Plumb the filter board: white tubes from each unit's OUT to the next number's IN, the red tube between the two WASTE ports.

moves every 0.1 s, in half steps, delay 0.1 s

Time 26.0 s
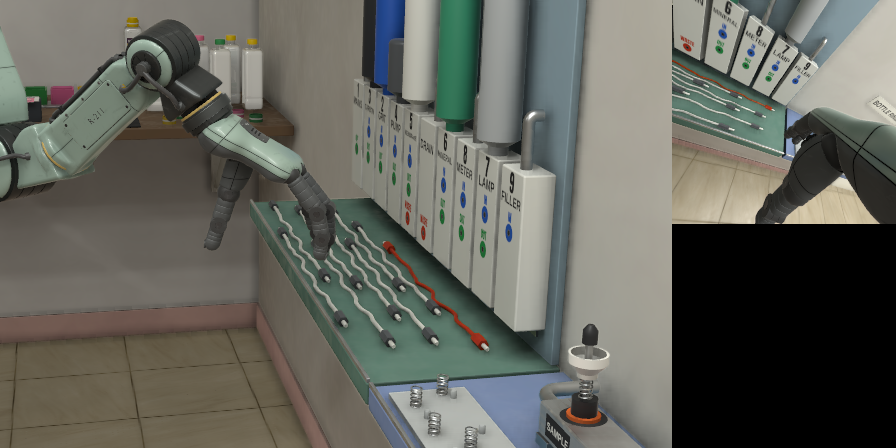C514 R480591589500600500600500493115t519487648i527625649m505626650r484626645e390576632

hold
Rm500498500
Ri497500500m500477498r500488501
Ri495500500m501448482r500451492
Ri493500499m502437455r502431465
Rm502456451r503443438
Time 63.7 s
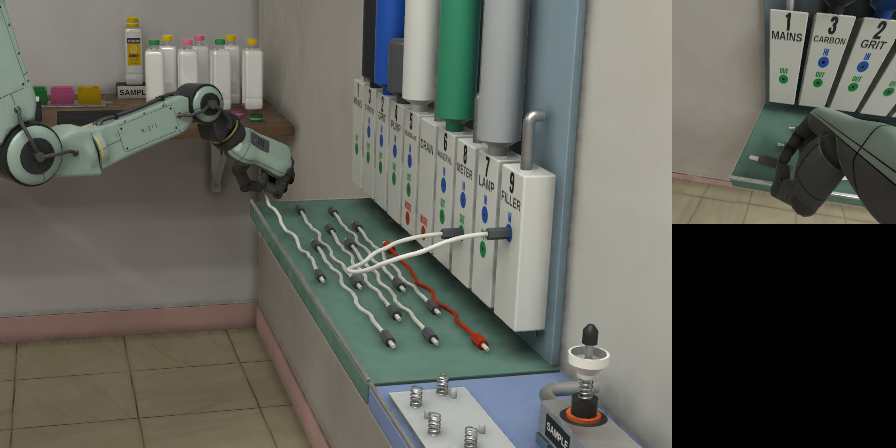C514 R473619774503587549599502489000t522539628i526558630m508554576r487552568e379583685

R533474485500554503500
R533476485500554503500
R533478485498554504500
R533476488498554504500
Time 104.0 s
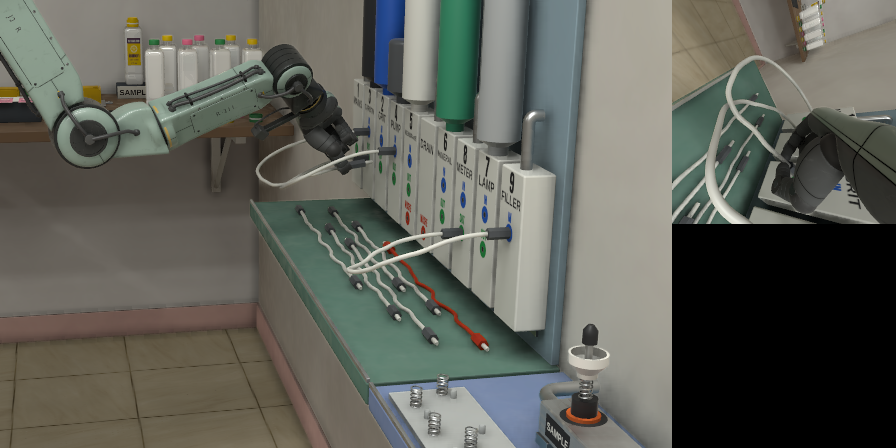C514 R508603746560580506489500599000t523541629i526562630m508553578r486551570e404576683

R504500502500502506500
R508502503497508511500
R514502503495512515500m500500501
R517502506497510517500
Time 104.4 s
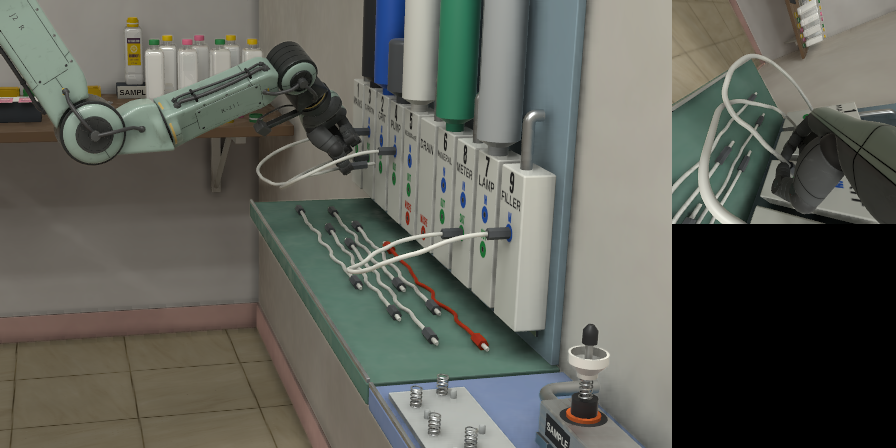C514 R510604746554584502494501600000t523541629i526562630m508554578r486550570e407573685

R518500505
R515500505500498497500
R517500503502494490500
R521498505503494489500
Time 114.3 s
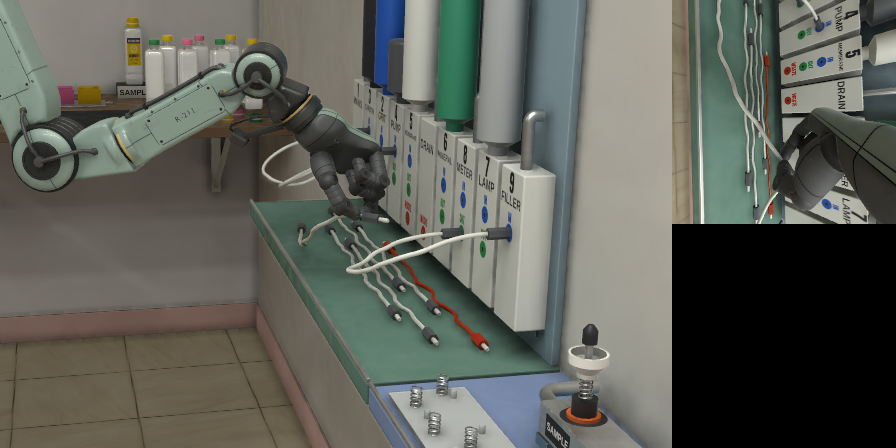C514 R514597644538578450562518576000t523545629i526564631m508554576r486551568e402578659

R538478420488450508500
R539488419487450510500
R542498422487450510500
R543512432488452508500
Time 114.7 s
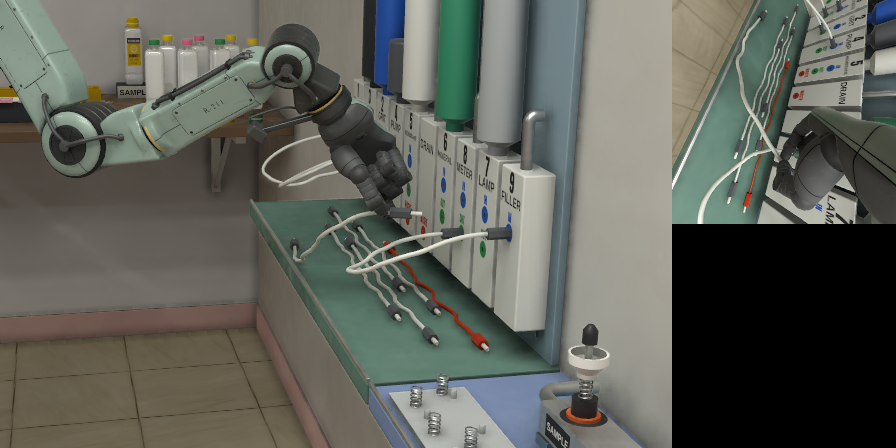C514 R524593625551577462523530592000t523545629i526564631m508554576r486552567e417567646

R540530449487456507500
R536540463487460507500
R535536478487462507500
R534526492489464505500
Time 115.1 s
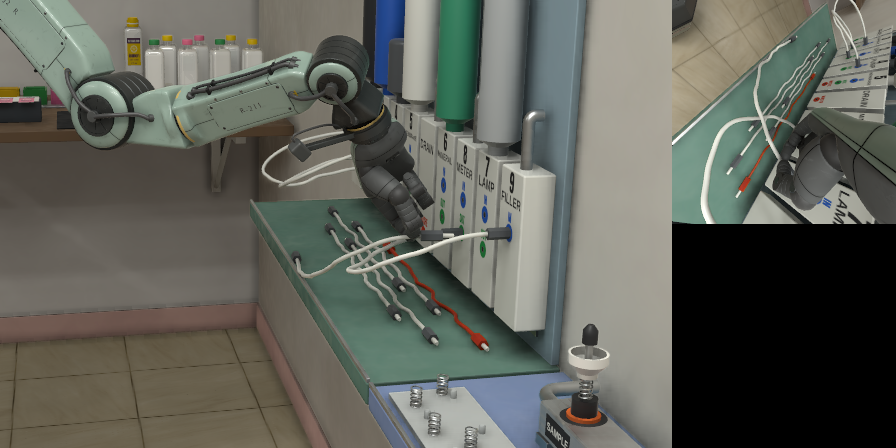C514 R533600616558577473491539592000t523545629i526564631m508554576r486552567e429554638

R525514501493478504500
R514504503496492501500
Rt500508496i500493496
Rt500505497i500495497
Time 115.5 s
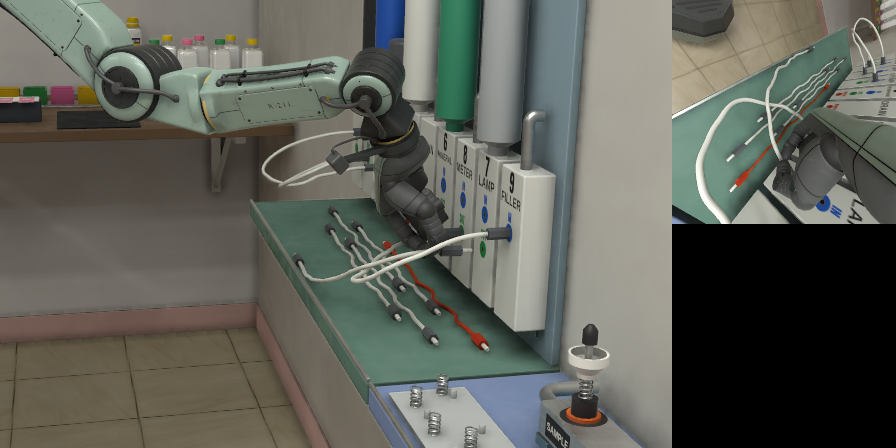C514 R537602617559577476481543589000t523545629i525564631m508554576r486552567e434549637

R500500500500500500500t500505498i501496498m500499501r500499501
Rr500499502
Rm500499502
hold
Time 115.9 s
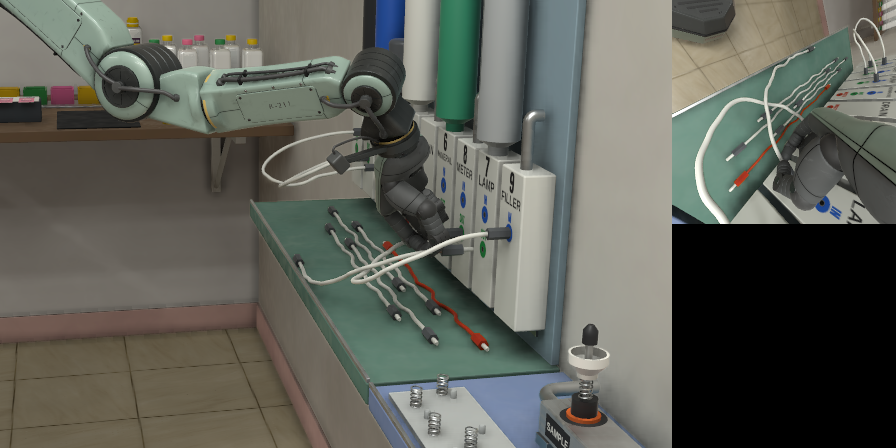C514 R537602617559577476481542589000t523545630i526565631m508553578r486551569e434549637

Rr500500501
hold
R504500502500498500500
R508500503
R514500503501496499500m500500501
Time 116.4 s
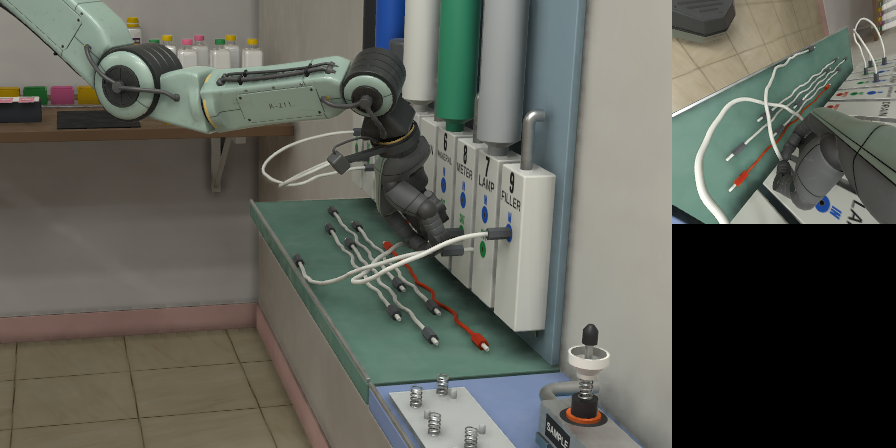C514 R538602617560577476480542588000t523545630i526565631m508553578r486551570e435548637

R515502505
R515500505
R517498503
R521500505
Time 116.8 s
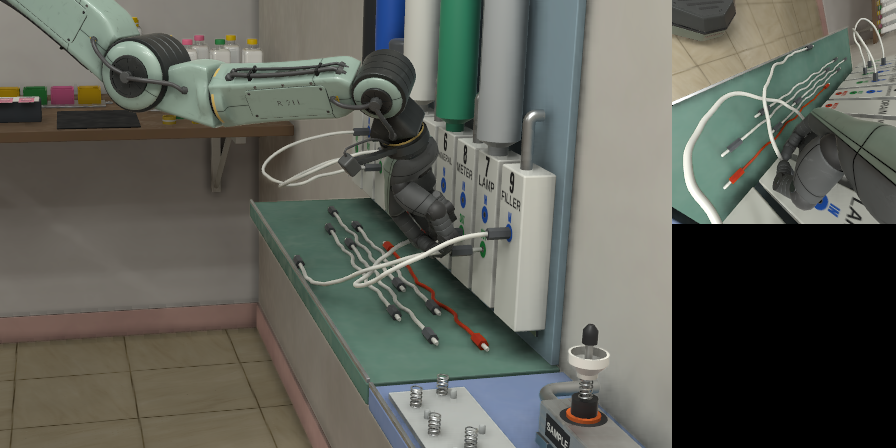C514 R541603618560577478479542588000t523545630i526564631m508553579r486551570e438543637

R525500506500498500500
R528498506t500505497i500495497m500500499
R528498506t500506497i500494497m500501498r500500499
R525498509t499507497i501493497r500500498
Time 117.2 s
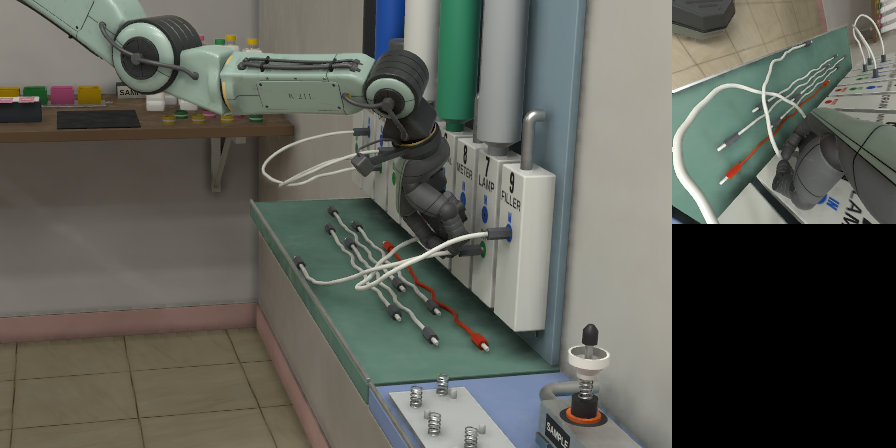C514 R545603618560577478479542588000t524545629i525564630m508553578r486551569e442537636

R524498511t499508497m500501498
Rt499509497i501492497
hold
hold
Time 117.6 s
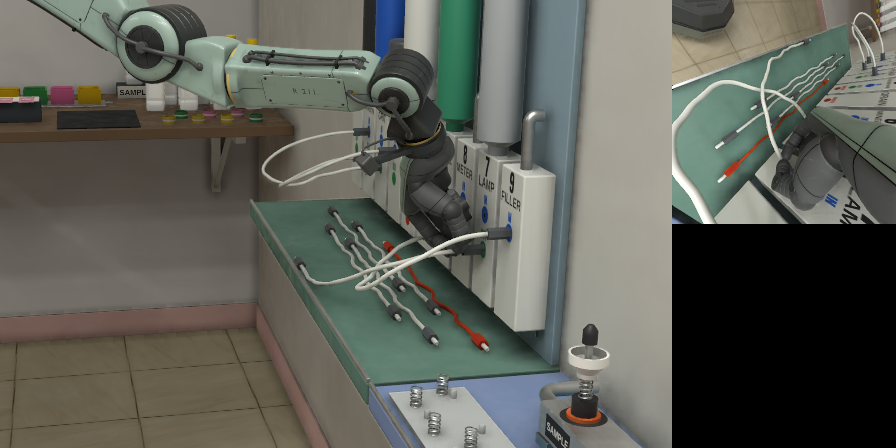C514 R546603618560577478479542588000t524545628i525564630m508554576r486551568e443536636

R508500506
R498500504t499504498i501497498m500499503r500499503
R497500503t498497499i499506499m500500505r500499506
R500500500t499493500i499511500m500499511r500500508
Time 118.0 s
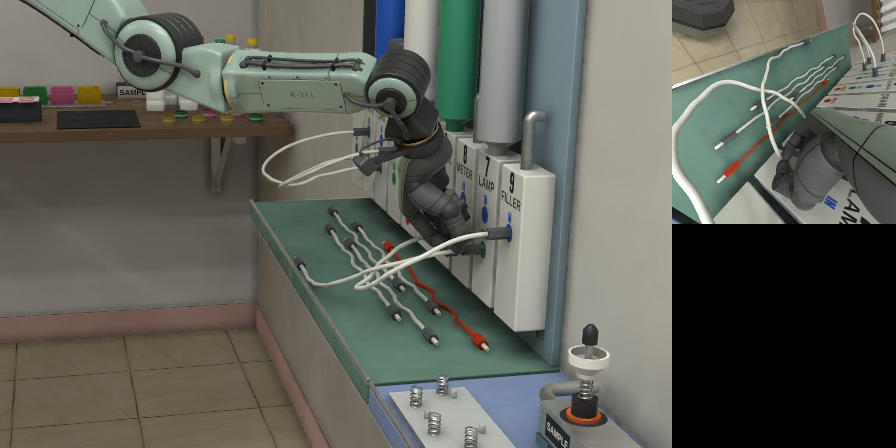C514 R545603619561576478479542588000t524544629i525565630m508554579r487550571e441539636

Rt498493500i499511500m500499509r500499507
Rt498493501i499506501m500499506r500499506
Rt498496500i500500501m500500503r500498504
R499496499t499495500i500502500r500499502
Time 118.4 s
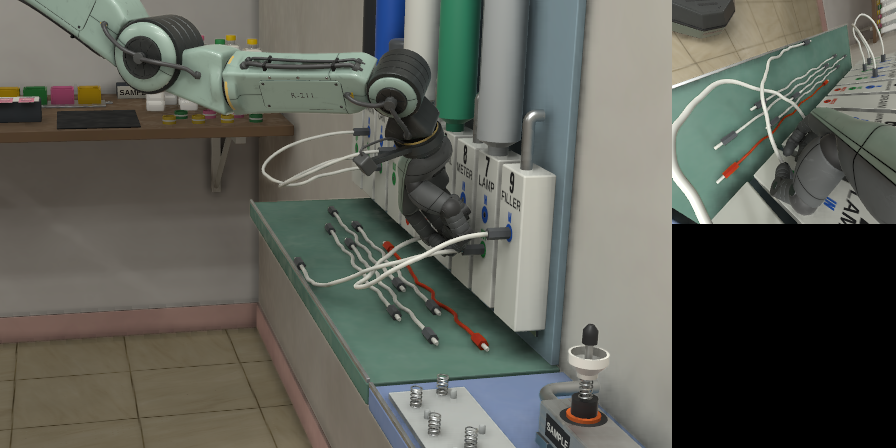C514 R545602619561577478479542588008t522537629i524576631m508552588r487549579e441539636

R496492504t500497500i499503499
R490480510503506503500i499503500
R484468515507512504500
R475460523515522510500
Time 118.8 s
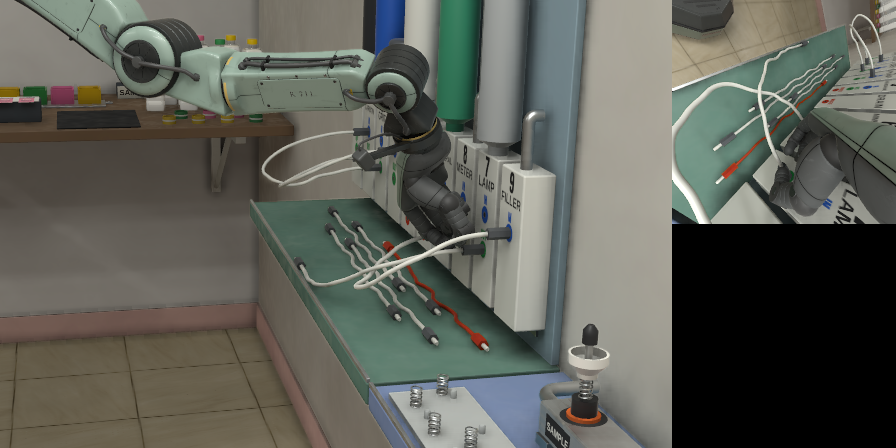C514 R544599620559578478481540589012t522534628i523578631m508553589r487548580e439542637

R462460533524534516500
R452472543526540519500
R446488551528542521500
R446506556528542521500
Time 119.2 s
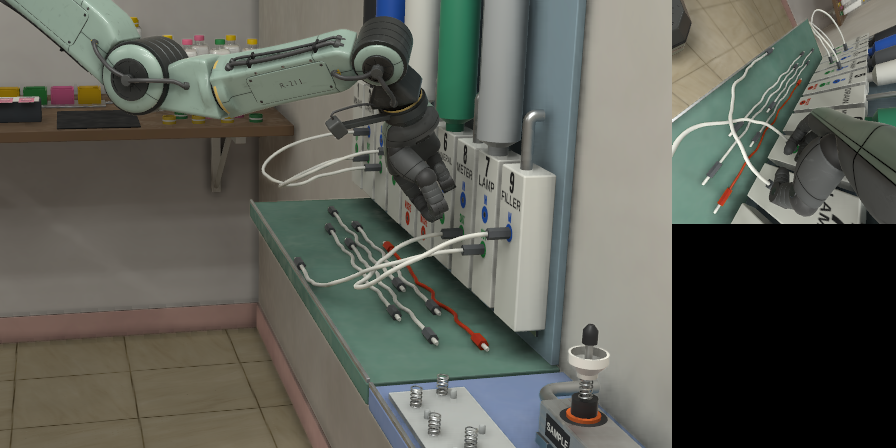C514 R533592629541589479505521598013t522534628i523578631m508553589r487548580e433550640

R447520561526542522500
R449528562526542522500
R449532562528540521500
R449534562526540519500
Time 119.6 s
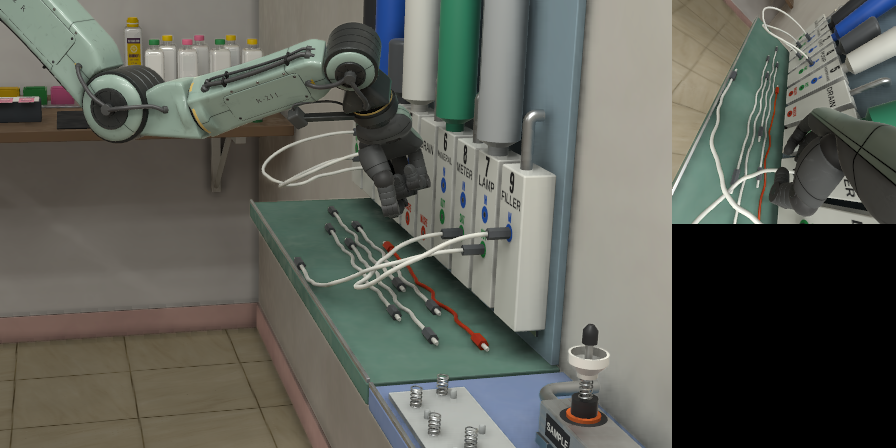C514 R520598643520597488534505594013t522534628i523578631m508553589r487548580e424561646

R449534562526542519500
R447534561525542521500
R447536561526540522500
R447536561528540521500
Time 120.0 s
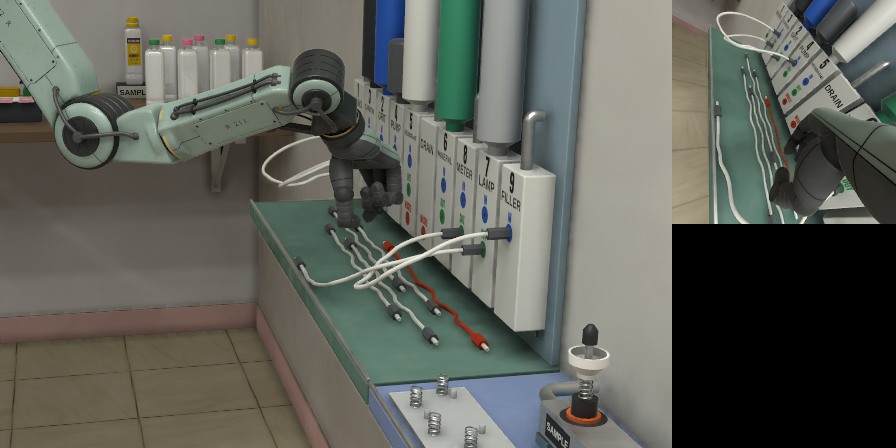C514 R509605656506600501559496581013t522534628i523578631m508553589r487548580e411572652

R447536561526542519500
R449538559526542519500
R449538559526542519500
R450538558525542521500
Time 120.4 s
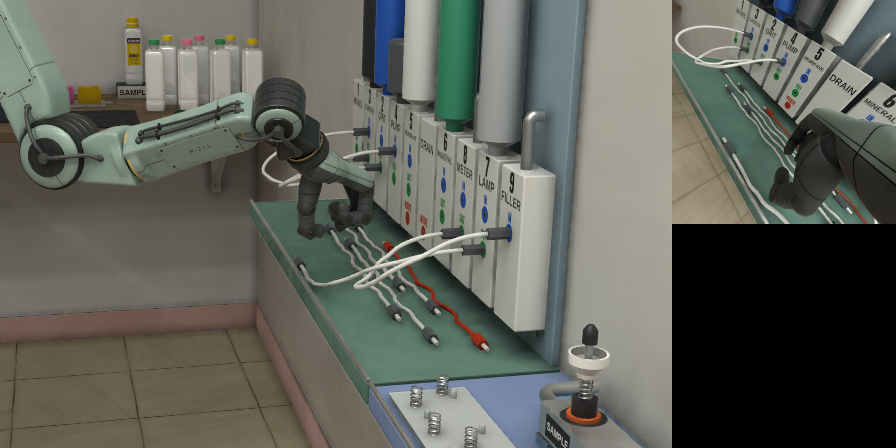C514 R498613670494598521582493557013t522534628i523578631m508553589r487548580e396580658

R452540554525540521500
R462540541525538518500
R477536525522534515500
R490526512515522510500
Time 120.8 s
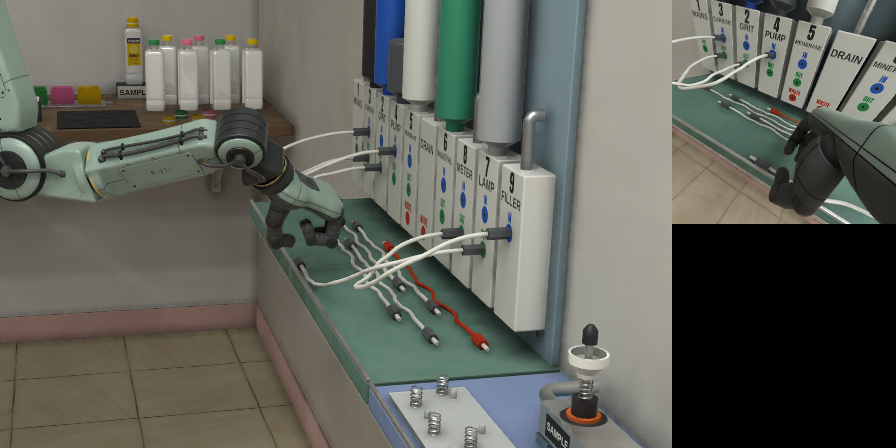C514 R488621681490591541596498529013t522534628i523578631m508553589r487548580e382584662

R497516506505510506500
R499508501
R500504500500500500500
hold
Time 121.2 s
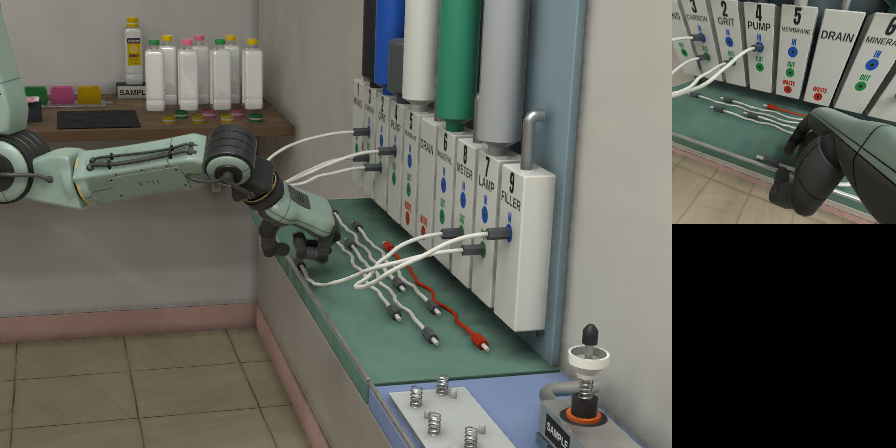C514 R487624683490588546598500521013t522534628i523578631m508553589r487548580e381585663

hold
R500506500503498500500
R500516500507498502500
R500526500507498502500
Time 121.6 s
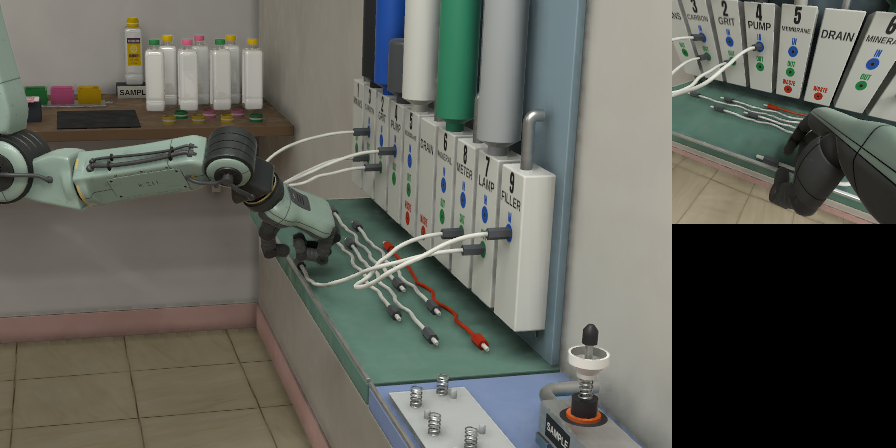C514 R487626683489587548597500522013t522534628i523578631m508553589r487548580e381584662

R500528500
R500522500
R500514500500500500500
R500506500
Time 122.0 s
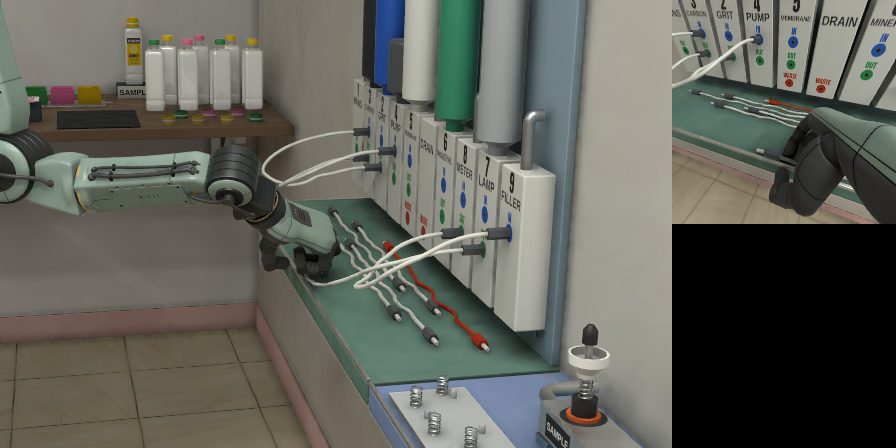C514 R487631683488586550597500523013t522534628i523578631m508553589r487548580e382584662

hold
hold
R503504500t500503500i500496500
R506506500t501505500i501495500
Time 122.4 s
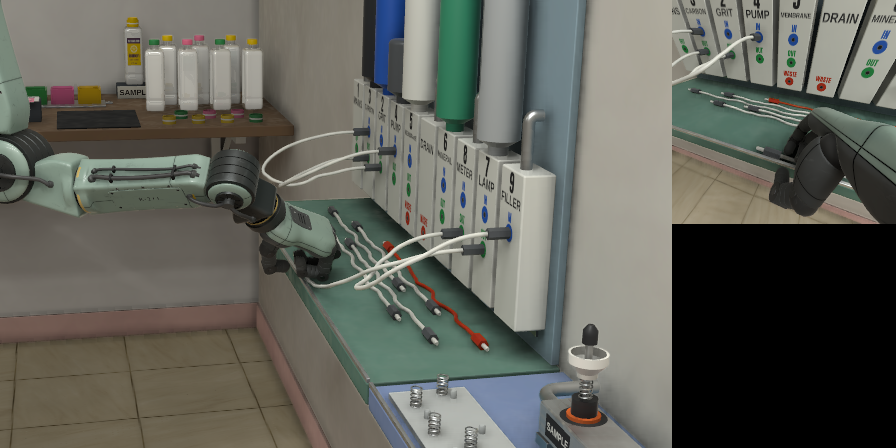C514 R488631683488586550597500523012t522534629i523577631m508553589r487548580e382584662

R507502502i501494500
R506502503t500503500i501495500
R506500503i501495500
R504500502t499501500i500495500
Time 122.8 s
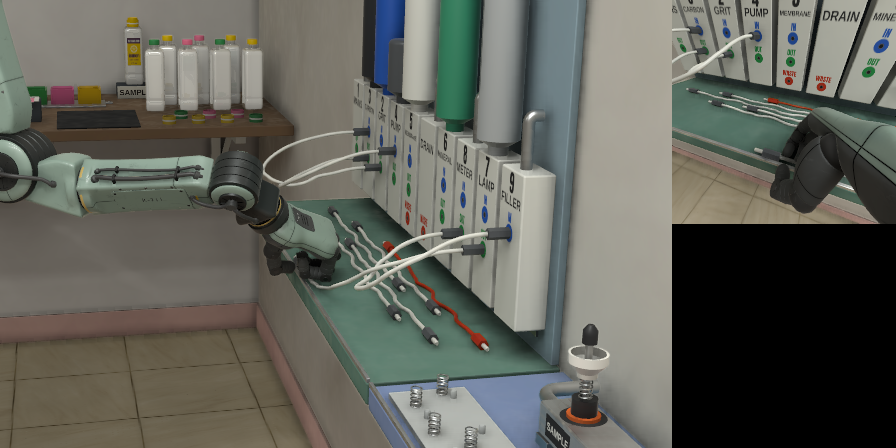C514 R489631683488586549597500523004t522539629i525571631m508553589r487548580e383584662

R504500502t500497500i500495500
Ri500494500
Ri501494500
R500502500i501494499
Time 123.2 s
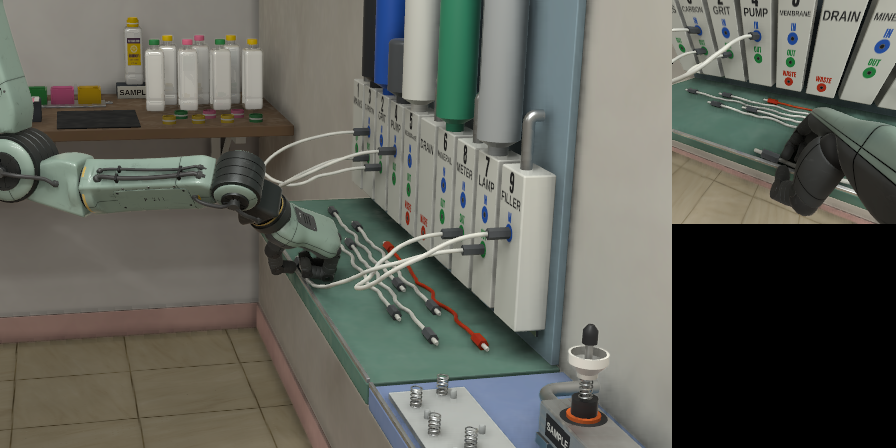C514 R489631683488586549597500523004t522536629i525566632m508553589r487548580e384584662

Ri501494498
Rt500503499i500497498r500500499
R497500500t500505498i501496497m500500498r500500497
R494498500m500500496r500500496
